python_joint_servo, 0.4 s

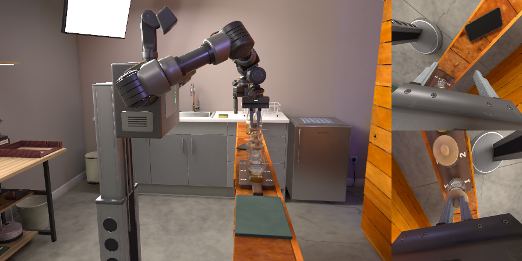R joints 118 -16 -109 79 -68 31 97, 475 100 1191, 0 0 -100, -100 1 0, 15. L joints 132 43 -122 125 -72 24 101, 436 301 1223, 0 0 -100, 91 41 0, 84. Torso joints 882. Base. Camera 399 -1245 1431, -13 97 -19, 99 13 -1
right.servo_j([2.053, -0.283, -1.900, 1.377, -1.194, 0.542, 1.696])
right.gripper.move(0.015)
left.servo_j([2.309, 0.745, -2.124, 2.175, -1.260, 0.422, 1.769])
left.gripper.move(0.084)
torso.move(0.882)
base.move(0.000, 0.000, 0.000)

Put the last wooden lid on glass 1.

right.servo_j([2.039, -0.279, -1.904, 1.385, -1.188, 0.526, 1.699])
right.gripper.move(0.000)
left.servo_j([2.308, 0.743, -2.123, 2.174, -1.260, 0.423, 1.770])
